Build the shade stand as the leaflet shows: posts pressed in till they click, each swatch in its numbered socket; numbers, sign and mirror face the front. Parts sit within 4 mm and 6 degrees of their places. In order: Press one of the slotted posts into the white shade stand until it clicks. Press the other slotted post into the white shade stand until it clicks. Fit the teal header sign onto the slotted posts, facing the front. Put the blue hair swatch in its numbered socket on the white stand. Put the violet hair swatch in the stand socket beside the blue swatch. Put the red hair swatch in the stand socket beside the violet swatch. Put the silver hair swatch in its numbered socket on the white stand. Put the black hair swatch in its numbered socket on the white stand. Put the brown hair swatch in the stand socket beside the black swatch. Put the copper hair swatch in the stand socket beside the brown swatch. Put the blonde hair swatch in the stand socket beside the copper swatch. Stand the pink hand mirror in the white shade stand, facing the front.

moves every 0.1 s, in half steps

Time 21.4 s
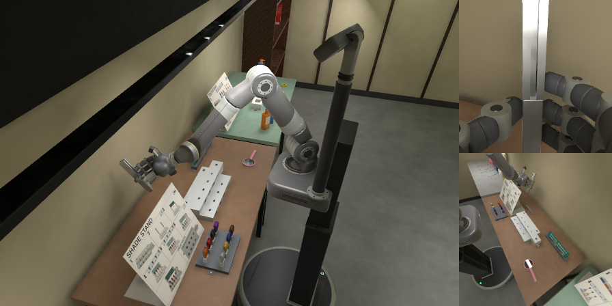C535 R407736537415553506507500600014t500477675i530514678m500514678r470515678e531628547

R545466525488524524500
R552472527490524524500
R560480530490524524500
R567490532493524523500
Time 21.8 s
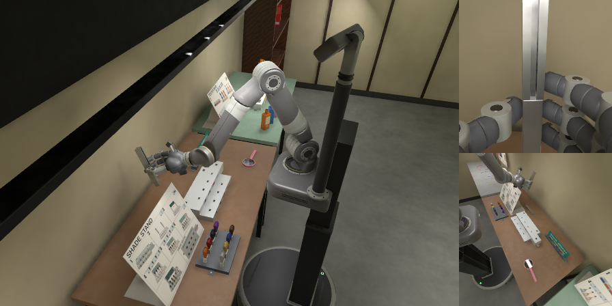C535 R420730543409537518524512596014t500477675i530514678m500514678r470515678e538624548

R577508535496524524500
R583524537499524523500
R581546535504522520500
R576562531510518520500
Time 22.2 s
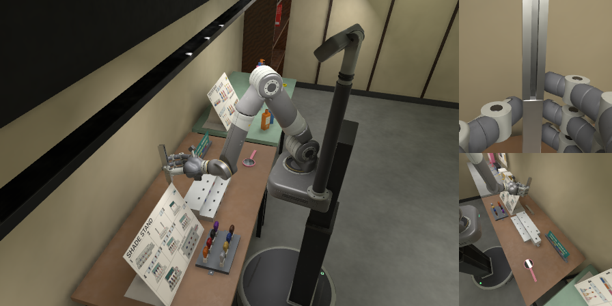C535 R438736552408522533537517591014t500477675i530514678m500514678r470515678e535627543

R568574524515510518500
R560580517519506512500
R552582515520502511500
R543582510520498511500
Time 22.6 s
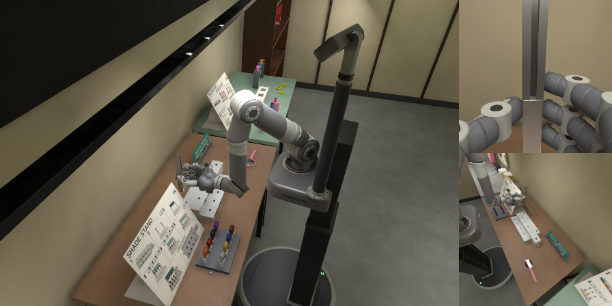C535 R451753555408508537538508592014t500477675i530514678m500514678r470515678e518645528

R534582507518498508500
R526584504517496507500
R515572505513496506500
R498550506
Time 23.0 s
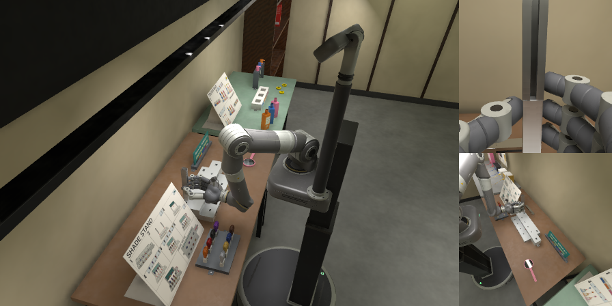C535 R455769556406500535535500594014t500477675i530514678m500514678r470515678e508672512

R491528503
hold
R500502500
hold
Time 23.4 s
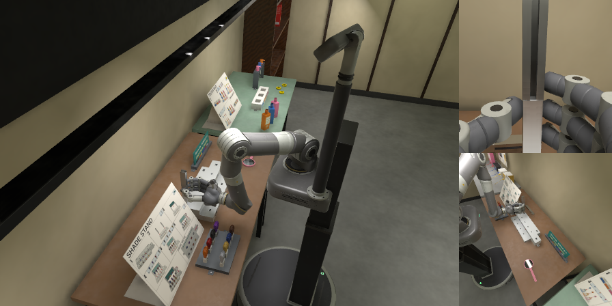C535 R454772557406500535535500594014t500477675i530514678m500514678r470515678e506676511

hold
R502496507500504494500
R503494511500508487500e497462535
R505490518500512481500e501442551
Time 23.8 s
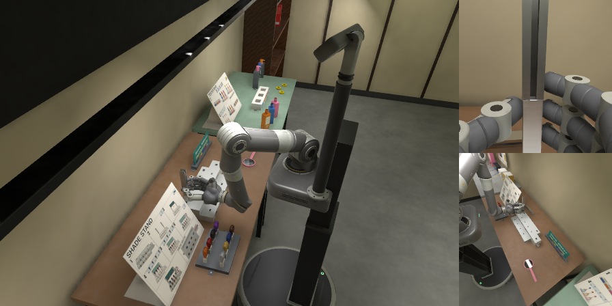C535 R454771558408506539539498592014t500477675i530514678m500514678r470515678e506672515

R505488523500516475500e508426561
R507488525499516470500i500489496m500489496r500489496
R506490527498514468500
R505490529495512465500
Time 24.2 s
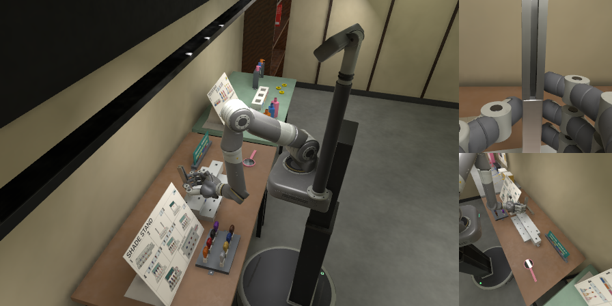C535 R456770564417526549548488587014t500477675i530513678m500514678r470515678e509655529

R505490529493510464500
R507492530493506464500
R507492532491502463500
R507492532488500465500
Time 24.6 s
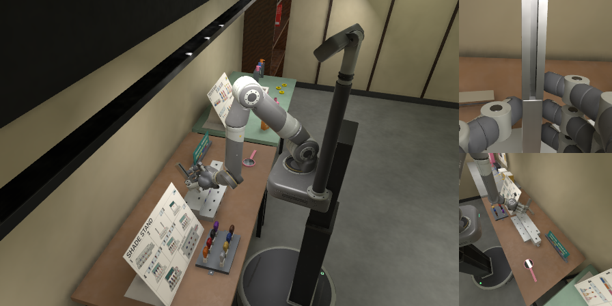C535 R457768571430550550547480586014t500476675i530513678m500514678r470515678e519638545

R507492532486496464500
R507494532486492464500
R506494533486488466500
R506494533484484470500
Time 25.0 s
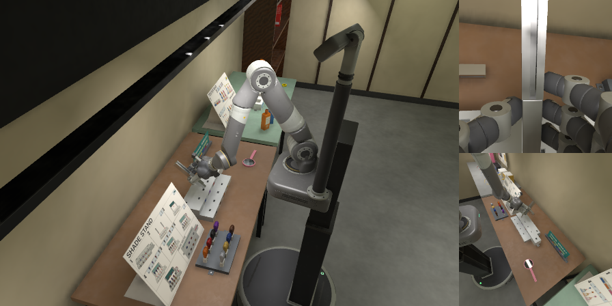C535 R459767578442571540536478591014t500476675i530513678m500514678r470515678e532627557

R506494533484482472500
R508496534485480474500
R507496532485478476500
R506496533484474478500
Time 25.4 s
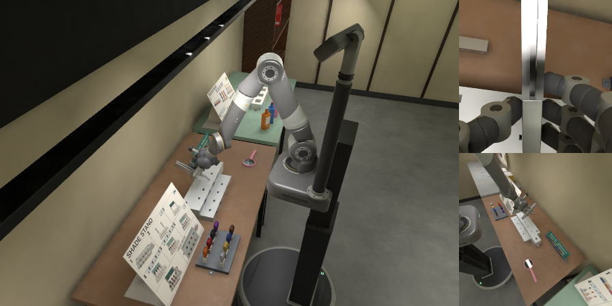C535 R461767585452585522517484597014t500476675i530513678m500514678r470515678e540622564

R507496532483472480500
R509498532482472484500
R507498532481472488500
R508498534480470489500
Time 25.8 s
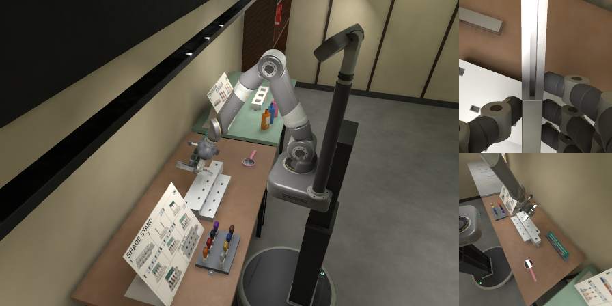C535 R462766592460592501493496600014t500476675i530513678m500514678r470515678e543621573

R507498532480468491500e499512554
R505500529481470494500e496516553
R503500528480470498500e494520559
R505500529479470502500
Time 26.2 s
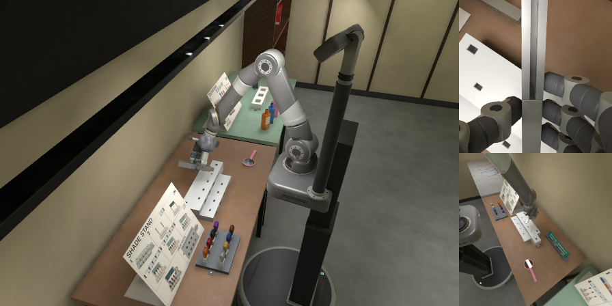C535 R464766598466591479470511595014t500476675i530513678m500514678r470515678e543624586

R505500529478470503500
R505500529480470504500
R506502527479470508500
R506502527478472510500
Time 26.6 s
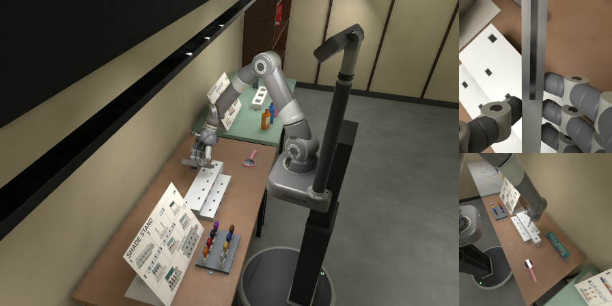C535 R465766604469585457448523582014t500476675i530513678m500514678r470515678e541631600

R505502529477474512500
R506502527477476514500
R506502527476476515500
R506502527476478517500t500517494i500489495
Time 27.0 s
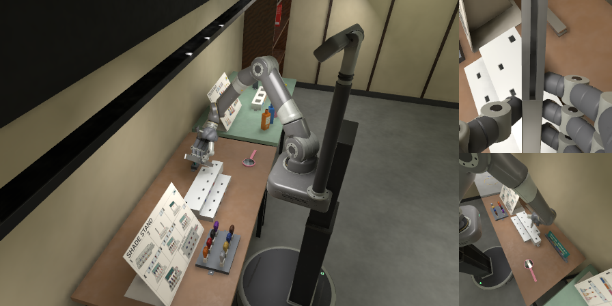C535 R467766610471572437431530566014t500476675i530513678m500514678r470515678e541641615

R504502527476480517500
R505502525477482520500
R507502525476482522500
R507502525476484524500
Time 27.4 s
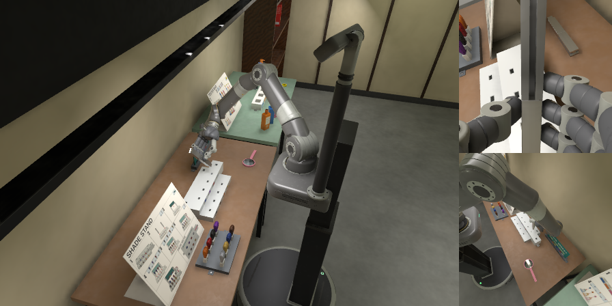C535 R468766615472555421418528549014t500476676i530513677m500514678r470515678e543654630

R507504525476486524500
R507504525475490526500
R507504523475492526500
R507504523477494526500
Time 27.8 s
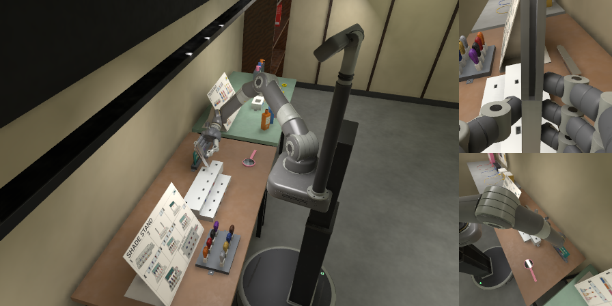C535 R470767621470534411410519538014t500476676i530513677m500514678r470515678e548671642

R505504525476496528500t500516494i500490496m500490496r500490496
R505504523474500527500
R507506523475502526500
R505508523476504524500
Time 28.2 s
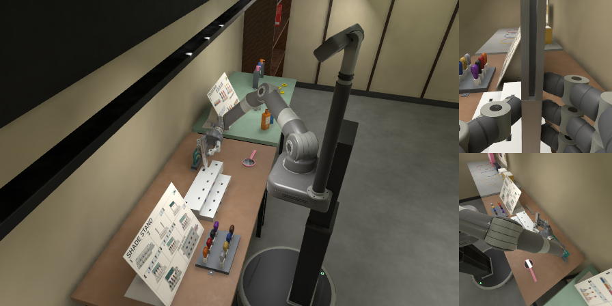C535 R471767626465510407407507535014t500476676i530513677m500514678r470515678e553689650

R500514519479504520500
R492522512487502513500
R488528505
R490520499
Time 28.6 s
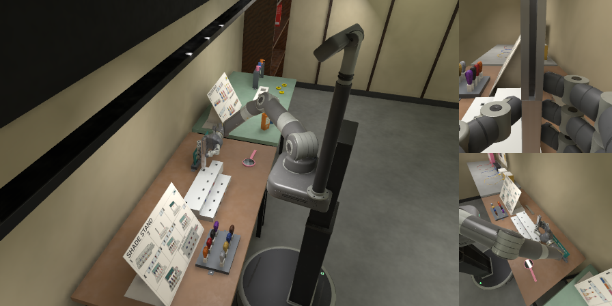C535 R469772628464500407407502536014t500476676i530513677m500514678r470515678e554704652

hold
hold
R502498501
hold
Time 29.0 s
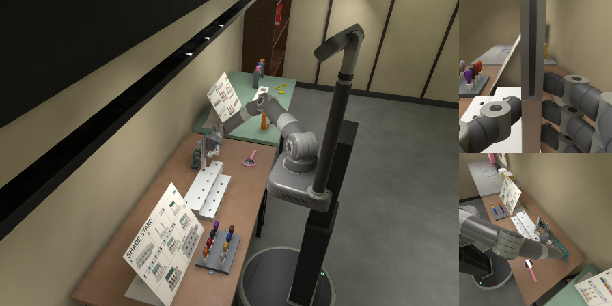C535 R469772628464500407407502536014t500476676i530513677m500514678r470515678e554705652

hold
R499502502500498500500
R499508502500496500500
R497514501500496500500
R498518499
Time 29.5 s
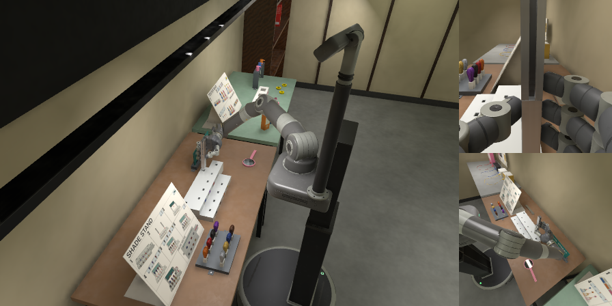C535 R469774629466500406406502534014t500476676i530513677m500514678r470515678e552707652

R500522500
R500524500
R500526500
R500526500
